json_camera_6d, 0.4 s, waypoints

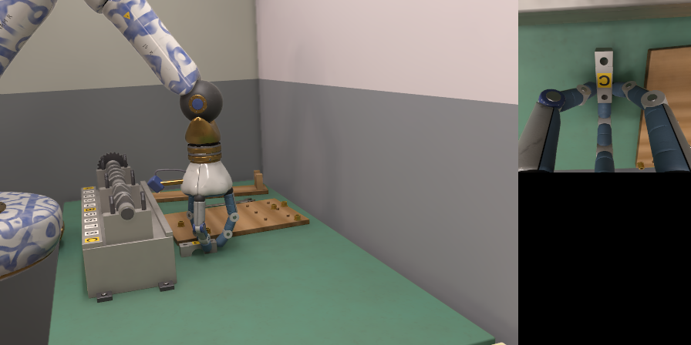R -89 123 974, 4 97 22, 25 -23 94, 19, tips 0 -19 147, 15 9 148, -14 8 148. Base. Camera 353, -4 -97 -22
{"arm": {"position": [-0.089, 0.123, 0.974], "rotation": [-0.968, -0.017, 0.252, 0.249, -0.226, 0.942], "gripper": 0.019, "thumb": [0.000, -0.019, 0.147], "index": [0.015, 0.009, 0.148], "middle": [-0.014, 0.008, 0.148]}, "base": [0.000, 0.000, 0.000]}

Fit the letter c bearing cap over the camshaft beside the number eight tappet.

{"arm": {"position": [-0.089, 0.124, 0.974], "rotation": [-0.968, -0.018, 0.252, 0.249, -0.226, 0.942], "gripper": 0.002, "thumb": [0.000, -0.009, 0.143], "index": [0.004, 0.003, 0.141], "middle": [-0.004, 0.002, 0.142]}, "base": [0.000, 0.000, 0.000]}
